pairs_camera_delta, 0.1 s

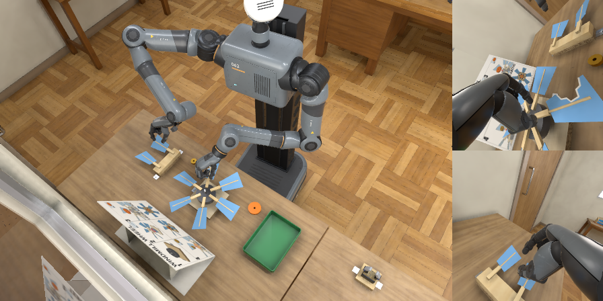R -303 -53 1541, -18 73 66, -92 -37 16, 12, tips 17 27 124, 25 66 125, 6 44 75, -13 40 67. L -87 114 1469, 3 82 58, 98 -14 15, 12, tips 17 -26 123, 25 -66 125, 6 -44 75, -13 -40 66. Base. Camera 1397, -10 -54 -83

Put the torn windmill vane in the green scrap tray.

R: thumb thumb_x=+0 thumb_y=+0 thumb_z=+0 index index_x=+0 index_y=+0 index_z=-1 middle middle_x=+0 middle_y=+0 middle_z=+0 ring ring_x=+0 ring_y=+0 ring_z=-1 | L: position x=+0 y=+2 z=+3 grip=-1 thumb thumb_x=+0 thumb_y=+0 thumb_z=+0 index index_x=+0 index_y=+0 index_z=+0 middle middle_x=+0 middle_y=+0 middle_z=+0 ring ring_x=+0 ring_y=+0 ring_z=+0 | base forward=+0 left=+0 turn_left=+0.0
